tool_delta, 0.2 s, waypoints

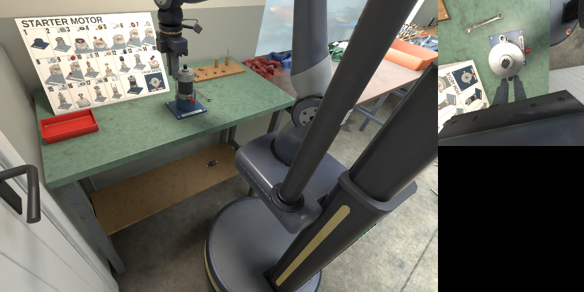R -123 348 710, 0 100 0, 64 0 -77, 14. Base. Camera 1353, 6 69 72, 100 -9 0

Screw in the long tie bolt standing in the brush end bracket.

R501502500500500466500
